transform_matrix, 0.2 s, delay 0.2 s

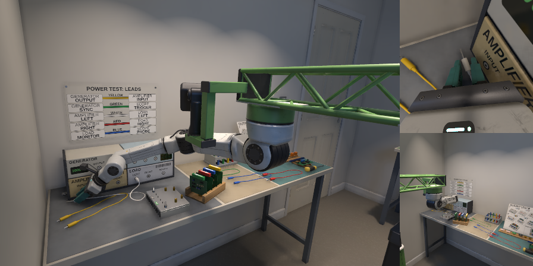R 899 503 23, 39 62 -67, 92 -32 24, 24. Base. Camera -114 539 548, 82 -53 -24, -54 -84 4
matrix: 0.064 0.917 0.395 0.899 0.714 -0.319 0.624 0.503 0.697 0.242 -0.675 0.023; gripper: 0.024
base: 0.000 0.000 0.000

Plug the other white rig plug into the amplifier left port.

matrix: 0.064 0.917 0.395 0.900 0.713 -0.319 0.624 0.502 0.698 0.241 -0.674 0.021; gripper: 0.000
